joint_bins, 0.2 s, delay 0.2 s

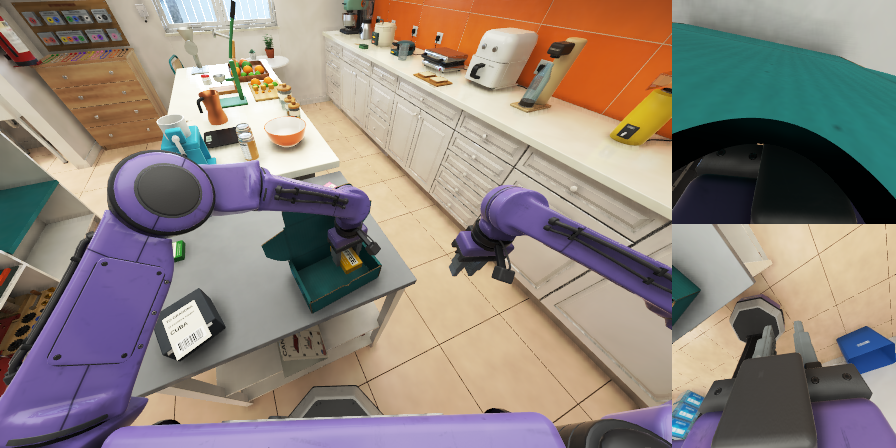R joints 85 82 99 127 -51 -114 82, 400 -320 1009, 1 -1 -100, 0 -100 1, 29. L joints 119 -6 45 81 -27 -66 105, 491 -42 938, -1 1 -100, 46 -89 -1, 54. Torso joints 783. Base. Head -2 49. Camera 128 -3 1497, 66 -2 -75, -3 -100 0

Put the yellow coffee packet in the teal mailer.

128 128 128 128 128 128 128 78 126 127 128 127 126 129 129 136 128 128 128 128 128 128
